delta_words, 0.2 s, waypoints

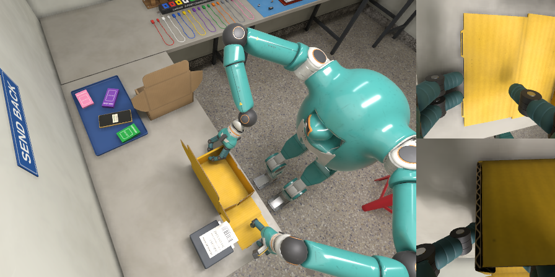R 57 920 422, -55 76 -34, 53 1 -85, 3, tips 0 -11 143, 12 10 145, -12 10 144. L 230 930 109, -18 94 29, -48 -34 81, 49, tips 0 34 146, 12 -32 146, -12 -32 146. Base. Camera 956, 4 88 48, 100 -5 0

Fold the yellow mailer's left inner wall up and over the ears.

R left 2 down 2 near 1 close 3t500519490i500483492m500486493 L left 1 down 1 tipaway 0 open 2t500501500i500499500m500499500 B500500500
